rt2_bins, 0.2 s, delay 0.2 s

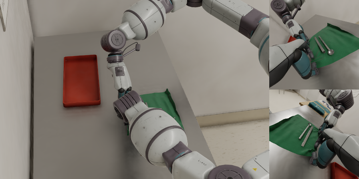R 716 -272 6, 0 3 -100, -1 100 3, 10, tips 24 37 133, 26 80 135, 9 54 92. L 712 -116 3, 0 -3 -100, -2 100 -3, 9, tips 24 -38 133, 26 -78 135, 8 -55 92. Base. Camera 873 1093 1135, -11 -78 -61, -99 15 -1

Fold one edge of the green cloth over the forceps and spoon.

0 128 128 128 128 128 128 234 128 129 127 128 128 128 128 128 128 128 128 128 128 128 128 232 128 127 129 128 128 128 128 128 128 128 128 128
